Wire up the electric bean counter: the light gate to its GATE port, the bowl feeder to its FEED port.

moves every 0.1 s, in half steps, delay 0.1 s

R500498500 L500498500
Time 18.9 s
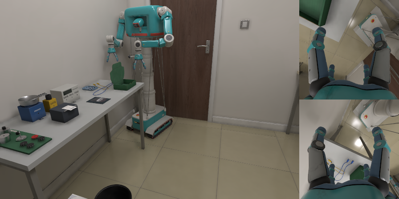C521 R399577761501600500580500440126t500427623i572500623m500572623r428500623e408540830 L472588711501600500420500560126t500573623i573500623m500427623r427500623e543529718

B500500502
L500496502 B500500508
R502496502 B500500517
B500500526
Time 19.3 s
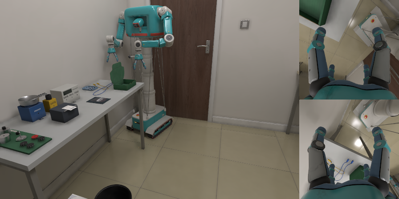C521 R399577759501600500581500441126t500427623i572500623m500572623r428500623e407540829 L472588711501600500419500559126t500573623i573500623m500427623r427500623e543529719

R503496503 L503498503 B500501533
R502498500 L504498501 B500502540
B500503546
R500498498 B500504554
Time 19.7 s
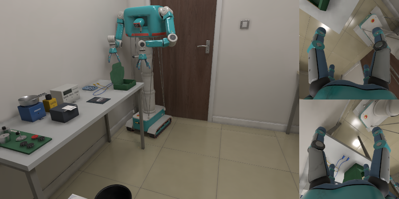C521 R405577752501600500587500450126t500427623i572500623m500572623r428500623e406540823 L483588711501600500414500550126t500573623i573500623m500427623r427500623e551529725

B500506559
B500507564
R500498498 B500509568
L502498500 B500511573
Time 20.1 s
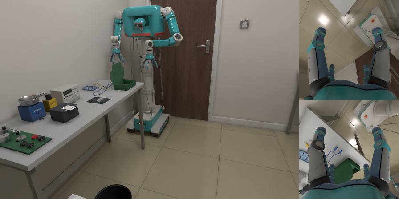C521 R416576738500600501594500466126t500427623i572500623m500572623r428500623e404540809 L500588712501600500406500534126t500573623i573500623m500427623r427500623e564529737

L502498500 B500513575
B500515575
B500517578
R502498500 B501520579
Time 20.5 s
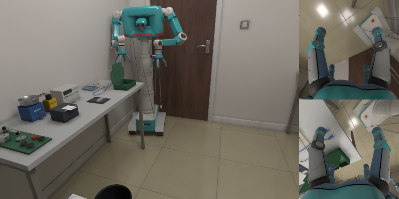C521 R433576724500600501599500489126t500427623i572500623m500572623r428500623e405540790 L521588718500600500401500511126t500573623i573500623m500427623r427500623e578529757

B501522579
B502525578
B503527579
B505529575
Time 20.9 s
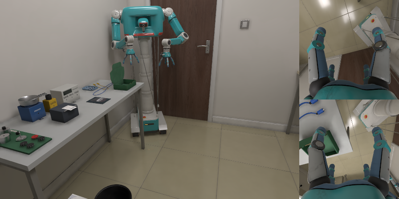C521 R455576714500600501599500515126t500427623i572500623m500572623r428500623e411540771 L542588730500600501401500486126t500573623i573500623m500427623r427500623e586529782

B506531564
B505533557
B504535548
B504537547
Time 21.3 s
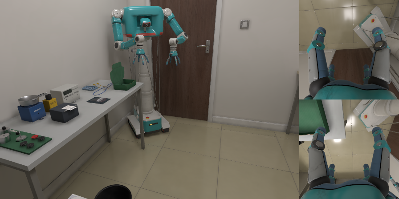C521 R478577708500600501593500537126t500427623i572500623m500572623r428500623e422540753 L558588743500600501407500464126t500573623i573500623m500427623r427500623e590529806

B503539546
B503540536
B502541533
B502543524
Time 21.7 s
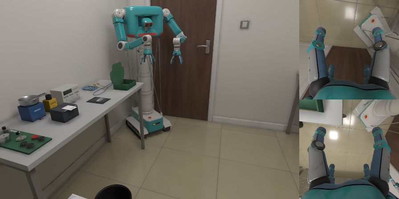C521 R495577706500600501586500552126t500427623i572500623m500572623r428500623e432540742 L568588755500600501414500449126t500573623i573500623m500427623r427500623e589529821

R498498500 B501544516
B500545511
R496498501 B500546508
L498496502 B500546507
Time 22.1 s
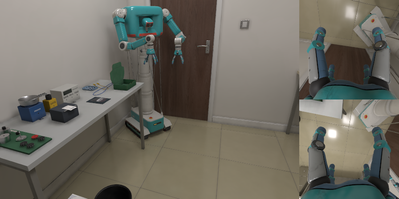C521 R501577706500600501582500557126t500427623i572500623m500572623r428500623e438540736 L571588758500600501417500444126t500573623i573500623m500427623r427500623e587529828

B502547499
B507547495
B514547484
B520547477
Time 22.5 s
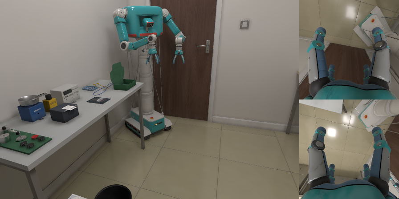C521 R505576704500600500581500559126t500427623i572500623m500572623r428500623e441540733 L574588759500600501419500441126t500573623i573500623m500427623r427500623e588529830

B526546474
L498498500 B532545471
B538544468
B543543465
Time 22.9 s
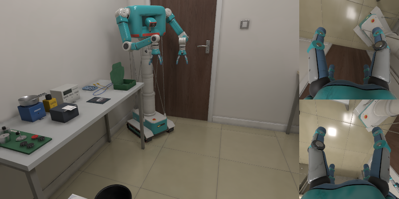C521 R513576694500600501581500559126t500427623i572500623m500572623r428500623e448540724 L582588748500600501419500441126t500573623i573500623m500427623r427500623e594529820

R498498500 B548542463
B552540462
L498496502 B556538461
B561536460
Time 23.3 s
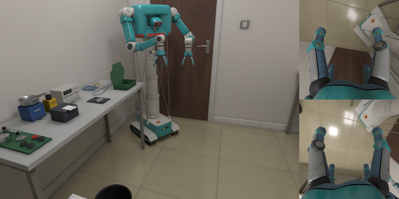C521 R525576673500600501582500557126t500427623i572500623m500572623r428500623e462540703 L595588725500600501417500444126t500573623i573500623m500427623r427500623e611529795

B564534459
B566532459
B569530459
B571528459
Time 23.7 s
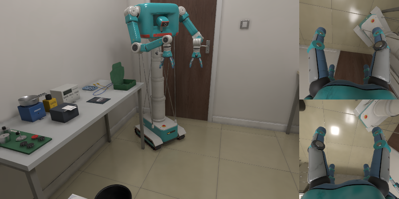C521 R536577651500600501584500554126t500427623i572500623m500572623r428500623e472540686 L608588701500600501416500446126t500573623i573500623m500427623r427500623e624529774

B572526458
B573524458
B572521458
B572519459
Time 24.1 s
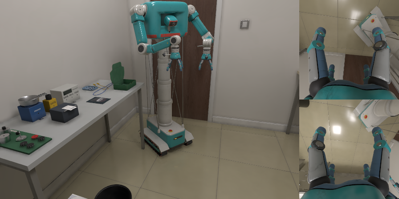C521 R549577624500600501586500551126t500427623i572500623m500572623r428500623e486540662 L623588671500600501414500449126t500573623i573500623m500427623r427500623e641529744

B571517459
B569515459
R498498500 B566513459
B564511460
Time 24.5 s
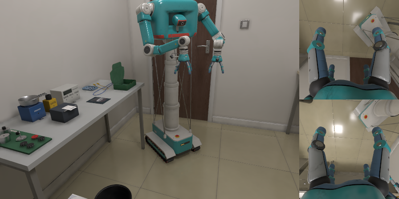C521 R562577594500600501588500548126t500427623i572500623m500572623r428500623e502540631 L638588639500600501412500453126t500573623i573500623m500427623r427500623e661529707

L498496502 B560510461
B556508462
B552506462
B548505463
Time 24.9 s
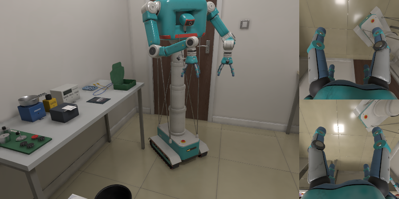C521 R569577575500600501589500545126t500427623i572500623m500572623r428500623e510540616 L646588617500600501411500455126t500573623i573500623m500427623r427500623e670529687

B543504464
B537503465
B531502467
B525501471
